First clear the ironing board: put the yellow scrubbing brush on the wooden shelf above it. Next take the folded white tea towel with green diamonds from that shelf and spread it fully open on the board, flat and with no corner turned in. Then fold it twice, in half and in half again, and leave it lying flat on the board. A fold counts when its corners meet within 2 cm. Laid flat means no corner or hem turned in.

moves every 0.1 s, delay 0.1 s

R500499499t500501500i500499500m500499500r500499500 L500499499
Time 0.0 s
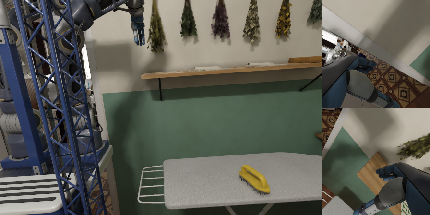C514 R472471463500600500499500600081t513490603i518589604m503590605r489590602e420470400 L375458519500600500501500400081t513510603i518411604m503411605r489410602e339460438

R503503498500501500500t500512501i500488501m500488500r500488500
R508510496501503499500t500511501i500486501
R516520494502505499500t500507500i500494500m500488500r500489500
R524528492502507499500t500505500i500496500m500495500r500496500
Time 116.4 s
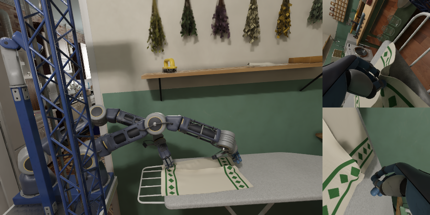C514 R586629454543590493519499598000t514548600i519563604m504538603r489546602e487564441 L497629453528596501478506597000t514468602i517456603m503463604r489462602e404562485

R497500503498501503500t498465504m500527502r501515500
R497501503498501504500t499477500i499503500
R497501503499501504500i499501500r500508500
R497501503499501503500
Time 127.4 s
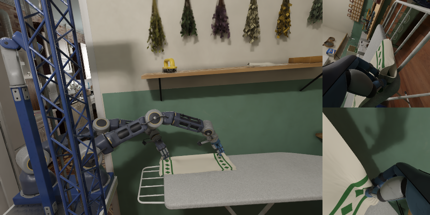C514 R580641498538587468527523594000t512530605i518542606m503541607r489538602e481570475 L493642498535593487473523593000t515467602i517456604m503464604r489462602e398587503

hold
R499499499
Rr500501500 Lt502472484i499519490m502509494
Rt504530485i498486493m501494495r499507501 Lt501481491i499510495m501500498r499493501
Rt501503497i499506500m500515501r498520501 Lt498503500i500492500m499486501r498480501
Rt500483499i500520500m500524499r498526501 Lt498520503i501480501m499472501r500477500
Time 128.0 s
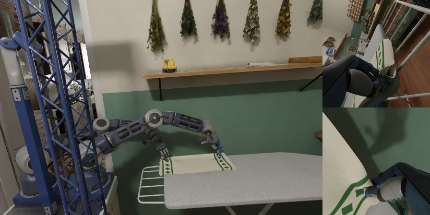C514 R580641498538587468527523594000t512531605i518544606m503543607r489542603e481570475 L493642498535593487473523593000t515466602i516454605m504462604r489458603e398587503

Rt501478500i500520500m501519499r501518500 Lt497525503i502479500m500474501r501482499
Ri500519499m501514498r502508499 Lt498519502m501485500r502491499
Rt500491500i500509499m500506499r502505499 Li500494500m501493500r501493499
Rt500498500r501504499 Lt500502500
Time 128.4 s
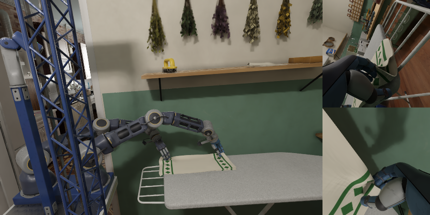C514 R580641498538587468527523594043t513511605i518567605m503566605r489564603e481570475 L493641498535593487473523593041t512488604i518433605m504435605r490436602e398587503

Ri500501500
Rt500501500i500499500 Li500501500
hold
hold
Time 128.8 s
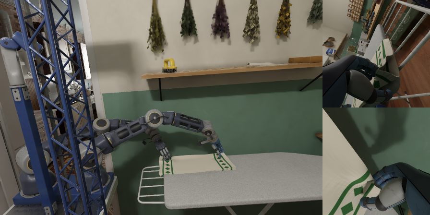C514 R580641498538587468527523594042t513512605i518567605m503567605r490567602e481570475 L493641498535593487473523593043t512488604i518433605m504433605r490433602e398587503

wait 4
R499498499 L499498499
R499492500 L498492501
R499485501e498498505 L498486503
R499481502e497496504 L497481504
R499480503 L497480503
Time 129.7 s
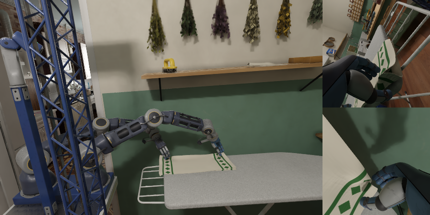C514 R580638498538587468527523594042t513512605i518566605m503567605r490567602e480569476 L493639499536593487473523593042t512488604i518433605m504433605r490433602e397585503

R499480503 L497481503
R499483502 L498483503
R499489501 L498490502
hold
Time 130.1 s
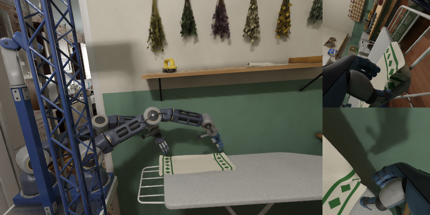C514 R580631500538587468527523594042t513512605i518566605m503567605r490567602e479567476 L492631500535593487473523593042t512488604i518433605m504433605r490433602e396581502

R499499499
hold
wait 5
R500499494502499500500t500488500i500512500m500511500r500512500
R501499490504497500500t500486500i500514500m500513500r500514500
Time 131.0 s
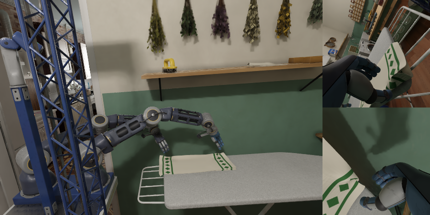C514 R580630500538587468527523594042t513512605i518566605m503567605r490567602e479567476 L492630501535593487473523593042t512488604i518433605m504433605r490433602e396581502

R503500487506494500500
R504500485508493500500
R504500483509493500500
R504500483509493500500
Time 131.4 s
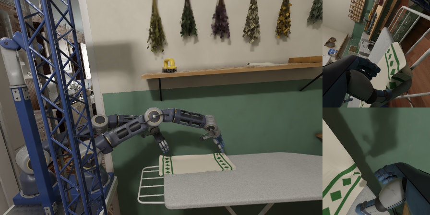C514 R581631495540589478520515597069t513499605i518580605m503580605r490580602e482566469 L492630501535593487473523593042t512488604i518433605m504433605r490433602e396581502

R504501483509493500500
R504500483508493499500
R503500486507494499500
R502500489505495500500
